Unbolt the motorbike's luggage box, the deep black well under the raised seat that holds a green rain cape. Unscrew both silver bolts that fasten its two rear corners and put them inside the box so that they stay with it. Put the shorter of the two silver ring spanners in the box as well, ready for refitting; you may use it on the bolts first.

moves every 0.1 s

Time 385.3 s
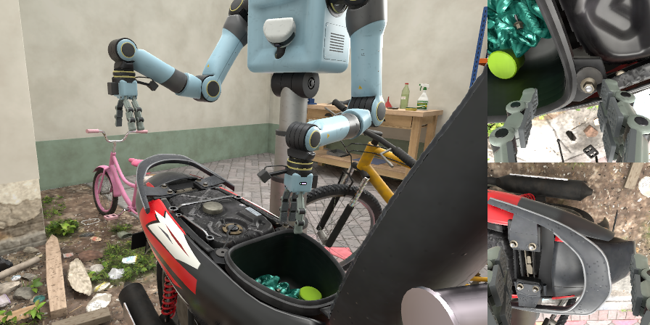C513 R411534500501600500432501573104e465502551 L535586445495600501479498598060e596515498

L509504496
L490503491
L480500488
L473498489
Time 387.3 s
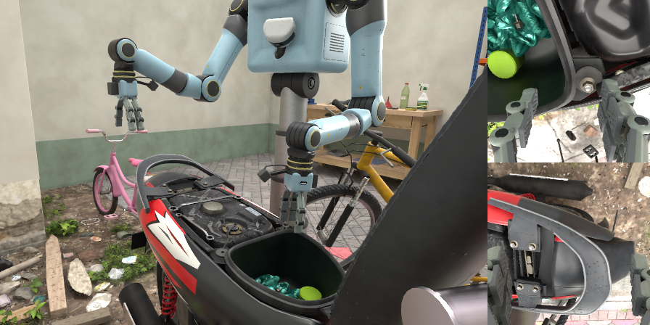C513 R411533499501600500432501573104e465502551 L535586445494600501479498598060e596515498

L509504496
L491503490
L481500488
L474498489
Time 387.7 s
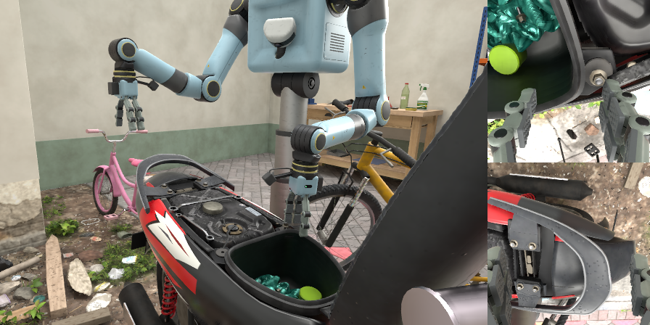C513 R411533500500600500432501573104e465502551 L534587443495600503480496598063e595515495

L471498490
L480496498
L495495507
L520497512
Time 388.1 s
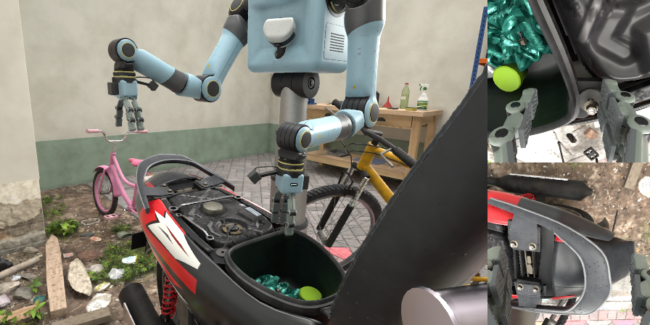C513 R411534499501600500432500573104e465502551 L527585443495600502480497598060e588516496

L539501511
L530504503
L509504496
L491502490
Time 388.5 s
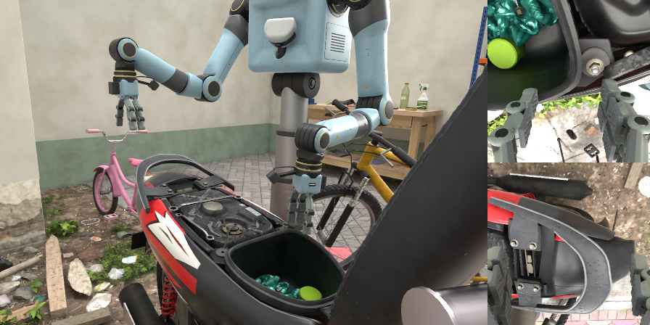C513 R411533500500600500432500573104e465502551 L538586445494600501479498598060e599515497

L481500488
L473498489
L471498490
L480496498
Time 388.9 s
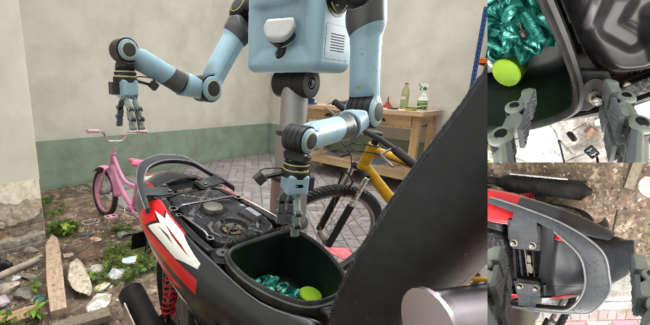C513 R411533500500600500432500573104e465502551 L529586442495600503480496598063e589516494

L495495507
L521498512
L539501511
L529503503
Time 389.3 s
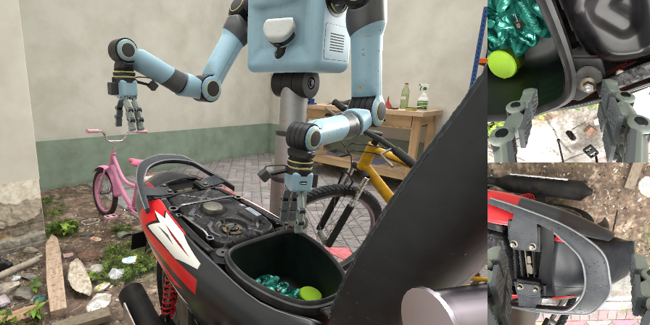C513 R411534499501600500432501573104e465502551 L533585445495600501479498598060e596515498

L509504496
L491502490
L481500488
L474499489
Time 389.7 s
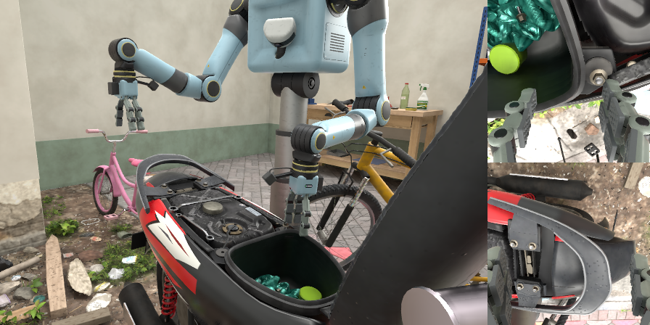C513 R411533500500600500432501573104e465502551 L535587443495600502480496598063e595515495

L470498490
L479496498
L491495506
L499496508
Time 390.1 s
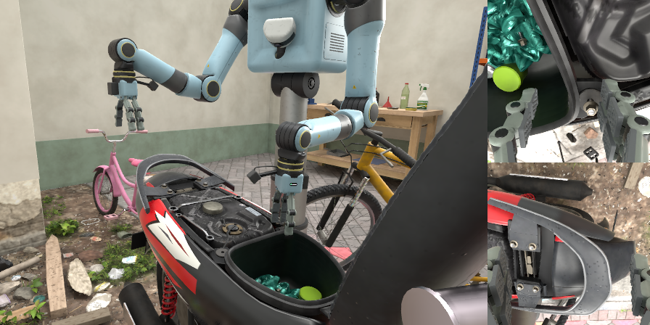C513 R411534499501600500432500573104e465502551 L526585443495600502480497598060e587516495

hold
hold
hold
L522501504
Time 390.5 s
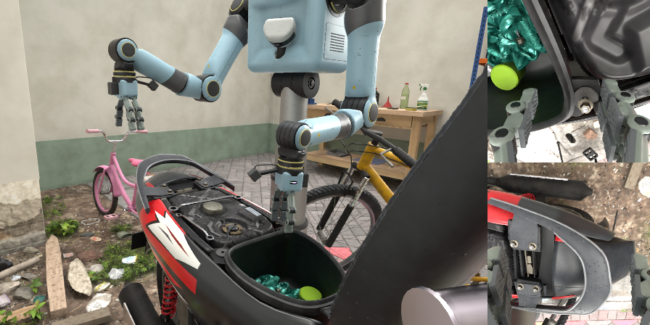C513 R411534499501600500432501573104e465502551 L527585444494600501479497598060e588516497

L541502507
L531503503
L509504496
L491502490
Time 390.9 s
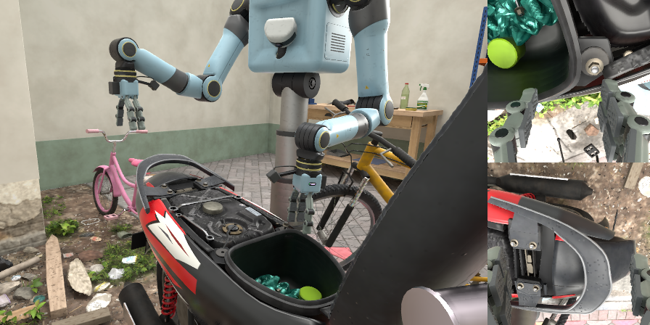C513 R411533500500600500432500573104e465502551 L538586445494600501479498598060e599515497

L480500488
L474499489
L472498490
L481496498
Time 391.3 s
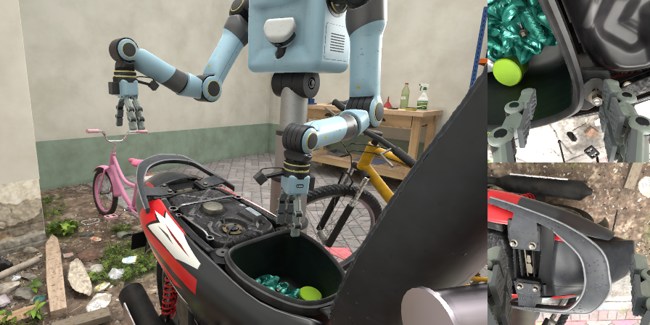C513 R411533500500600500432501573104e465502551 L529586442495600503480496598063e589516494

L493495507
L519497512
L539501510
L530503503
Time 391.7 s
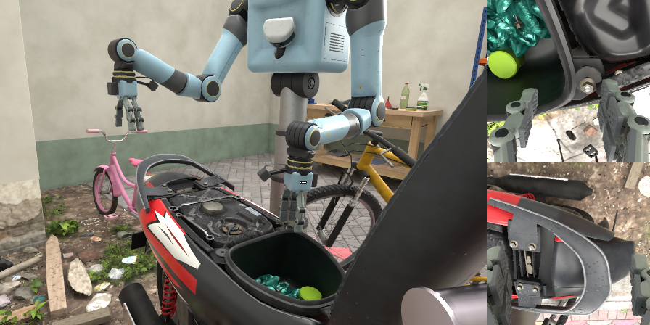C513 R411534499501600500432501573104e465502551 L533585445495600501479497598060e596515498

L509504496
L491502490
L481500488
L474499489
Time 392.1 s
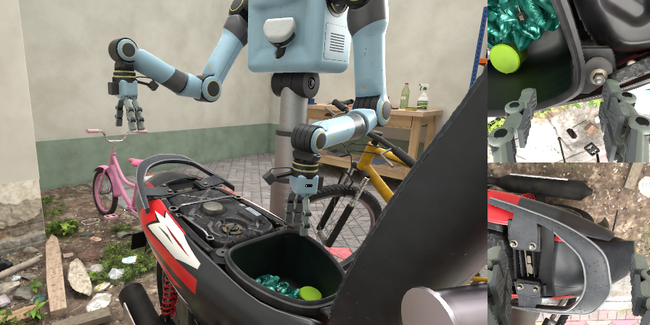C513 R411534500501600500432501573104e465502551 L536586443495600502480497598062e595515495

L470498489
L480496498
L491495507
L499496508
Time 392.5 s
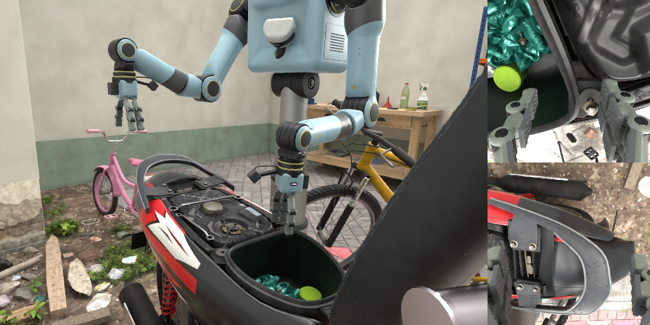C513 R411534499501600500432500573104e465502551 L527585443495600502480497598060e587516496

hold
hold
hold
L522501504
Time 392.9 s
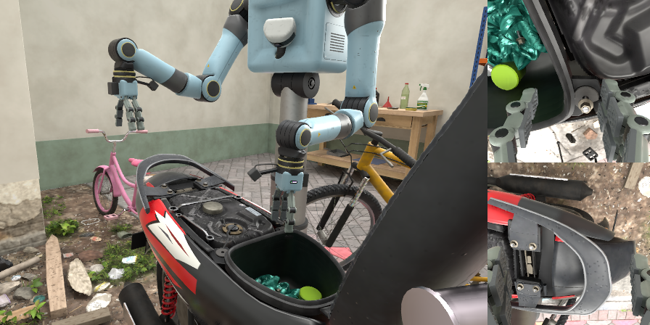C513 R411534499501600500432500573104e465502551 L527585444494600501479498598060e588516497

L540503507
L531504503
L510503496
L494502491
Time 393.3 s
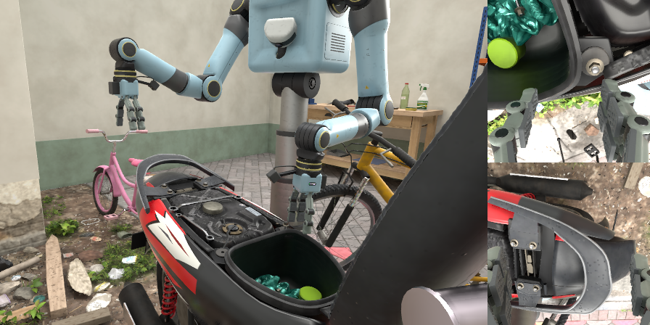C513 R411533500500600500432500573104e465502551 L538586445494600501479498598060e599515497

L487501489
L485499492
L480499493
L486497500
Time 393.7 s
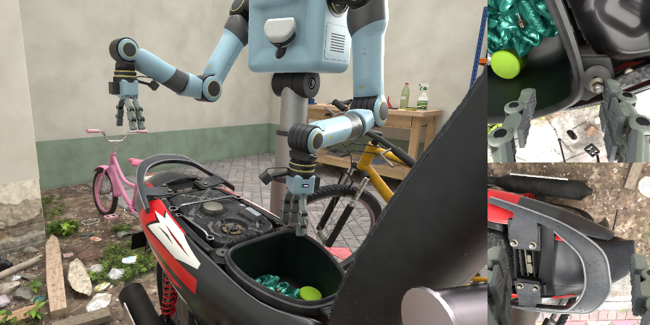C513 R411533500500600500432501573104e465502551 L533586443495600503480496598063e593516494

L493495507
L499497508
L501499504
hold
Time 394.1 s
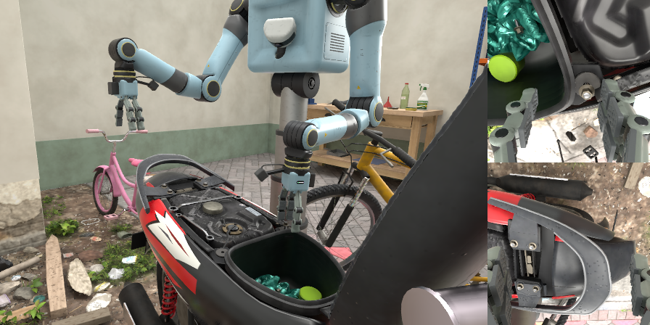C513 R411533500500600500432500573104e465502551 L531585445494600501479497598060e592516497

hold
hold
hold
L500497500500504500460
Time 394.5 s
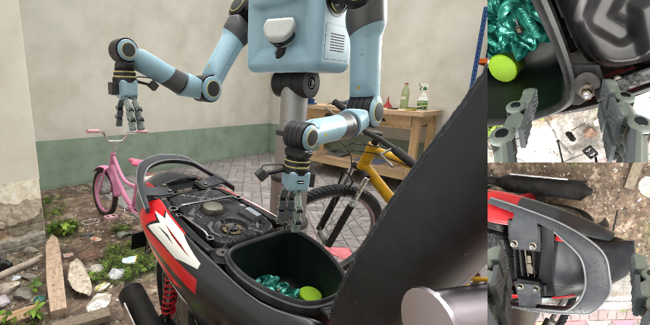C513 R411533499501600500432501573104e465502551 L531585445494600501480497598060e592516497

L500495500500511500460
L500495500499525501460
L500497501498540501467
L500499502498548501500
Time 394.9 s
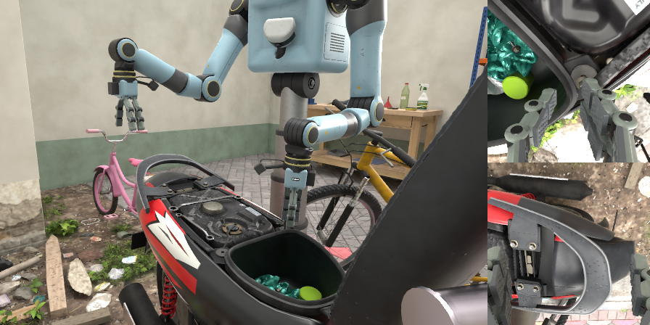C513 R411533499501600500432501573104e465502551 L531583445494600502525500597020e592516498

L500500502498551501500
L500500501498553501500
L500499501498553501500
L500499501498553501500
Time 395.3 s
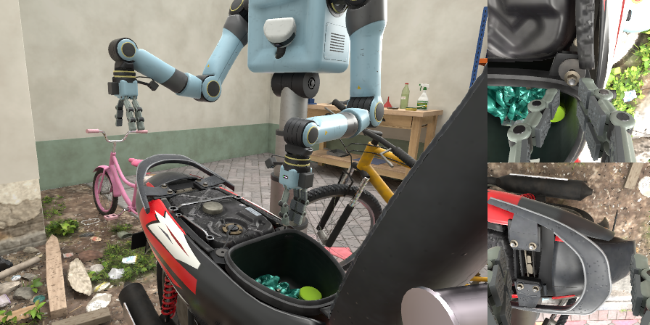C513 R411533499501600500432500573104e465502551 L531583445494600503587504550019e592516498

L499500502498553502500
L499500502498552502500
L500499502498552502500
L500499501498553502500
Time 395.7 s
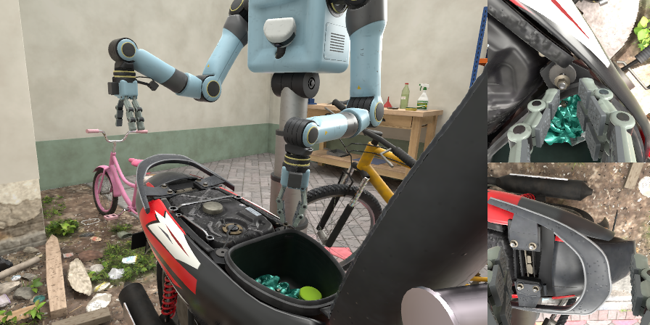C513 R411534499501600500432500573104e465502551 L531583446493600504596507473019e592516498

L500500501498553502500
L500500502498553502500
L500499502498553503500
L499499502498553503500
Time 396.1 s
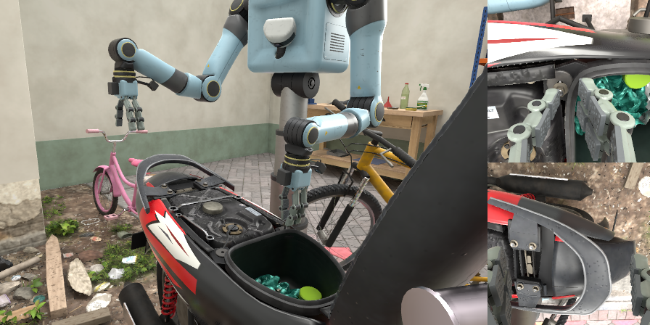C513 R411534499501600500432501573104e465502551 L530583447493600506555508417019e592516497

L500500501498552503500
L500500501498552503500
L500499501497553504500
L499499502497553504500
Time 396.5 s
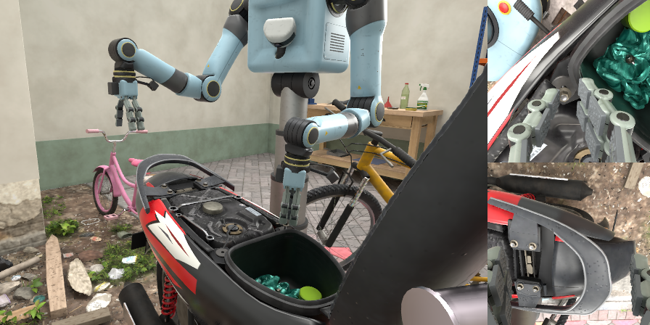C513 R411534499501600500432500573104e465502551 L530583447493599507469504405019e592516497

L500500502497552503500
L499500501498552504500
L499499501498553504500
L500499501497553504500
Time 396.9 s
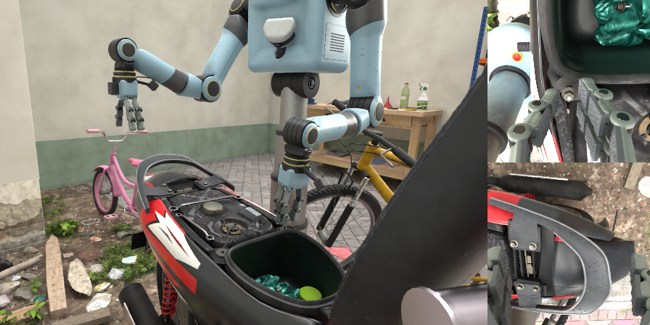C513 R411534499501600500432500573104e465502551 L530583448493599508410497456019e592516497

L500499502497553505500
L500500502497552505500
L500500501497550505500
L500500501498541503500
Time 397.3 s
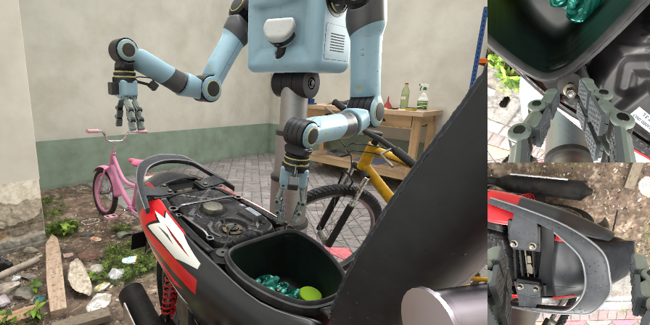C513 R411534499501600500432500573104e465502551 L530583448492599509405490530019e592516497

L500499501499530502500
L500499501499516502500
hold
L500500500500500500500
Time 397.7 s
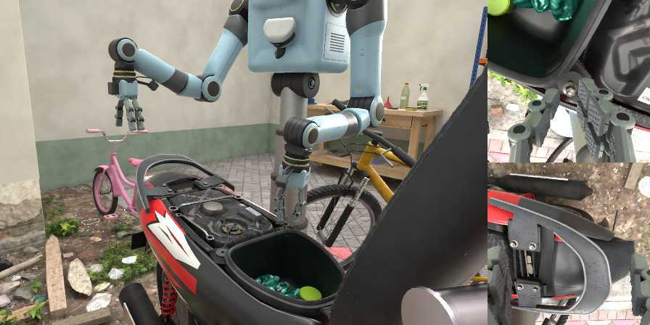C513 R411534499501600500432501573104e465502551 L530583449492599509414489549019e592516497

L500500500
hold
hold
L500503501
L500506501
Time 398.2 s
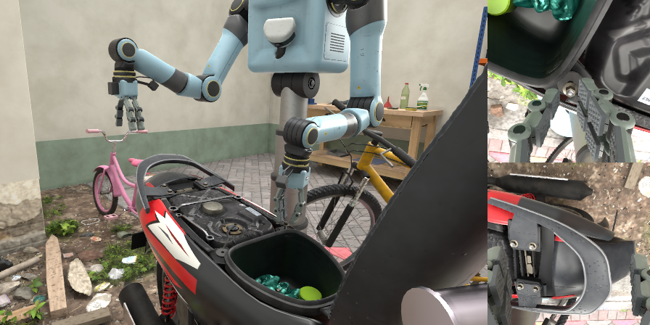C513 R411533499501600500432500573104e465502551 L530583449493599510414489549019e592516497

L499506501
L500505501
hold
hold
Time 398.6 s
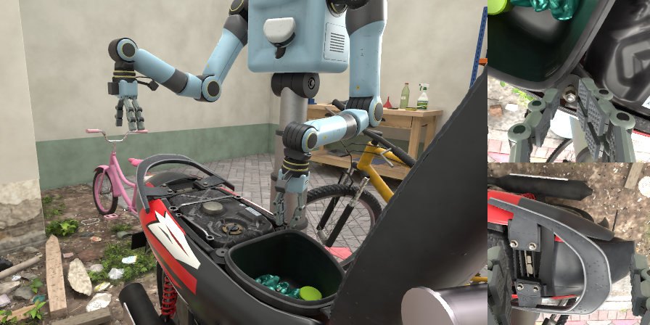C513 R411534499501600500432501573104e465502551 L530586449493599510413489549019e592516497

hold
L500500500
L500500500500500500481
hold
hold
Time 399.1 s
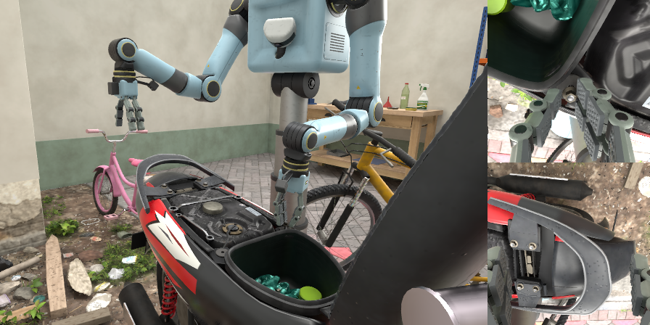C513 R411534499501600500432501573104e465502551 L530586449492599510414489549012e591516497

hold
hold
hold
L501499499502477497500
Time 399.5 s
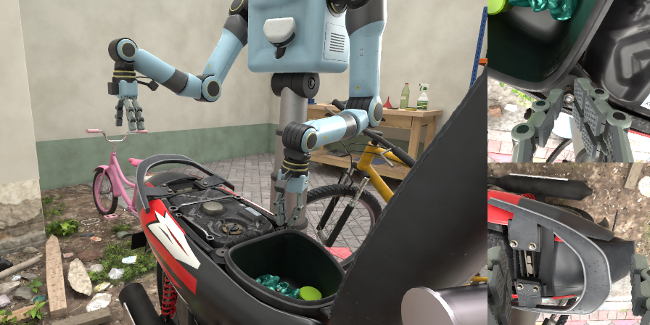C513 R411534500501600500432501573104e465502551 L529586449492599510414489549010e591516497

L501499500503454495500
L501499500503446495500
L502499500503446494500
L502499500504445494500
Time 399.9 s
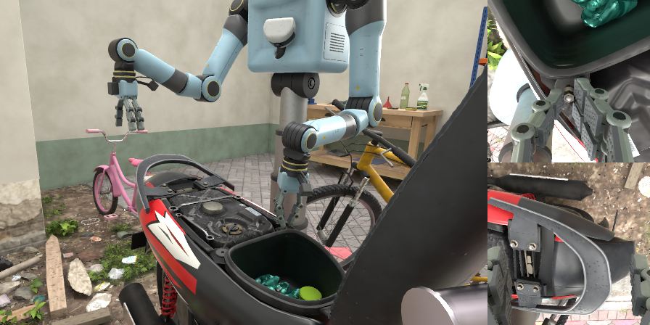C513 R411534499501600500432501573104e465502551 L529586449492599510403495477010e591516497

L503499500504445494500
L503499500503445494500
L503499501503445494500
L503499501504445494500
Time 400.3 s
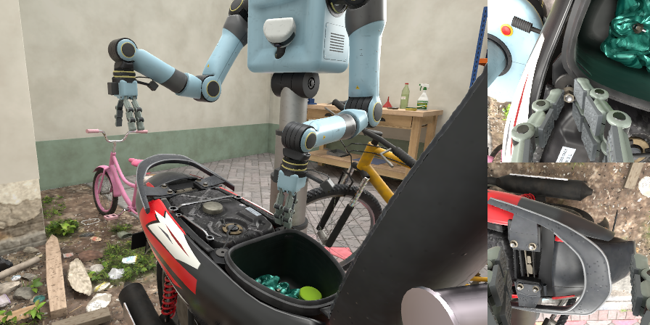C513 R411534499501600500432501573104e465502551 L529586449492599509451504413010e591516497

L503499501504445494500
L503499502504445494500
L503499502505445494500
L503499502505445494500
